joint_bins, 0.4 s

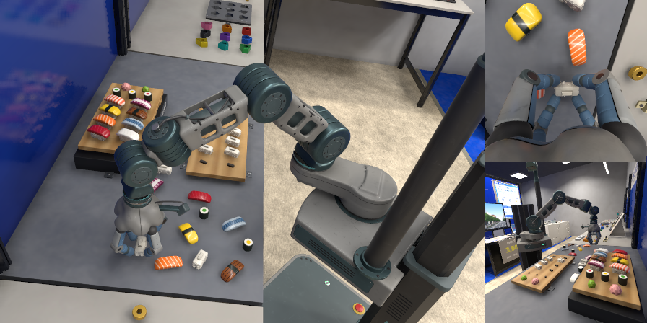R joints -21 -51 44 76 0 60 -18, 365 512 854, 1 0 -100, 1 100 0, 38, tips 0 -28 157, 29 0 158, 0 29 158, -29 0 157. Torso joints 550. Base. Camera -125 830 1660, 44 -60 -67, -72 -68 13

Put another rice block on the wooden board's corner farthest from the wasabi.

176 94 101 161 129 122 58 32 128 132 126 121 128 125 128 122 125 134 128 126 129 128 128 128
